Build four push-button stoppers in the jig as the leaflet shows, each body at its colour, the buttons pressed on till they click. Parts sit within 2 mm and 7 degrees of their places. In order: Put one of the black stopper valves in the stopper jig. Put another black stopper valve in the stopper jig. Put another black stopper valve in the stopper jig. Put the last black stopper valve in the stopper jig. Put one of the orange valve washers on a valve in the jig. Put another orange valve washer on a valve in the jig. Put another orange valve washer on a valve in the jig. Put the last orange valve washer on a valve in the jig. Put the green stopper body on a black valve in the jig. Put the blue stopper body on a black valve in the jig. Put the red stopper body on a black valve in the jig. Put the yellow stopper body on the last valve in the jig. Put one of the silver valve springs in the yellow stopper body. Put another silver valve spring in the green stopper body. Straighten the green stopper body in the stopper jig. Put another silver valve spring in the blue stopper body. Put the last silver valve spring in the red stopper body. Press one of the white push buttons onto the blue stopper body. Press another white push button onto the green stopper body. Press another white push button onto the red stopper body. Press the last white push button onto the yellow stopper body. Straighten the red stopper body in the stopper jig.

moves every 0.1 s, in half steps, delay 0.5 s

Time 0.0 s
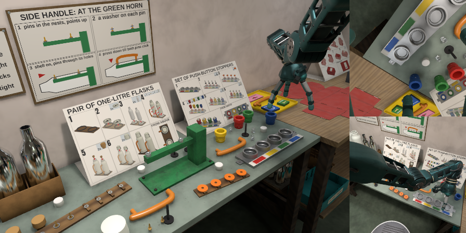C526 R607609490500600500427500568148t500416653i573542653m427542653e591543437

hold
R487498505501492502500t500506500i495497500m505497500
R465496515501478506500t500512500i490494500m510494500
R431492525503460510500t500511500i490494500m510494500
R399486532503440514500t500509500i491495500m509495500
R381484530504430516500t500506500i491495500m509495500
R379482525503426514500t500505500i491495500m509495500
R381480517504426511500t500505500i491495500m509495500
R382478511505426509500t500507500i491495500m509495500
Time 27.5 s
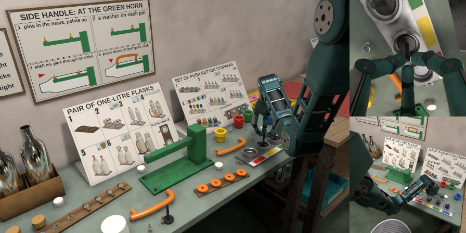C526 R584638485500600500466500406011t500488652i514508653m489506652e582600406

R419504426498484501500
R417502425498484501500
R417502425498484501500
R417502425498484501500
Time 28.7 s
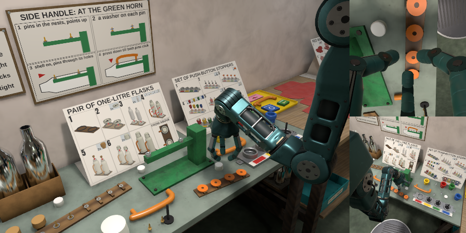C526 R532634437501600501500501400030t500477652i520512653m480511653e581603385

R415502426498484501500
R418506427498484501500
R424510430498484501500
R442514446498488501500
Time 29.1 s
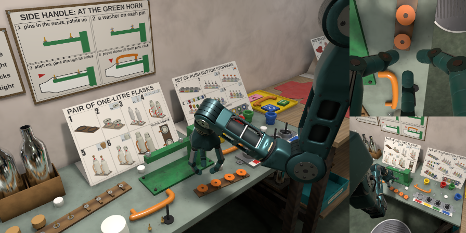C526 R516634423501600501511501401030t500477652i520512653m480511653e575602386

R462518464498492501500
R481512483
hold
R500500500499500503500
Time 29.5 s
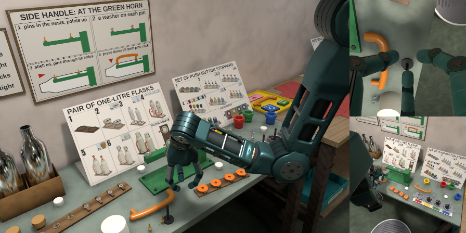C526 R496636404501600501524501403030t500477652i520512653m480511653e560599383

hold
R500504500t500502500i497498500m503499500
R496524500t500505500i495497500m504497500
R491544500
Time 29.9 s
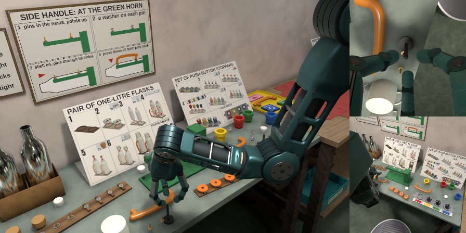C526 R488638397501600501529500404030t500477652i520512653m480511653e557598382

R494544501t500505500i495497500m505497500
R498532501t500504500i495497500m505497500
R502518499t500504500i495497500m505497500
Rt500505500i495497500m505497500
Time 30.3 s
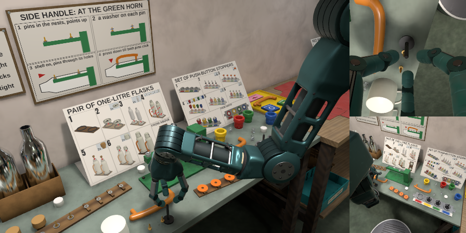C526 R488639397500600500529500404027t500478652i519511653m481511653e557598382

Rt500505500i495497499m505497499
Rt500505500i495497499m505497499
Rt500503500i499499500m501500500
R500496500t500503498i495497497m505497497
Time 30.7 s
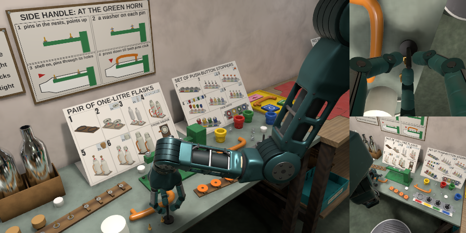C526 R487647398500600500529500404016t500484652i514508653m486508653e558598382

R500480500t500506496i491495494m509495494
R501462502t500508495i488493492m512493492
R507448508500502500500i489494494m511494494
R516442516
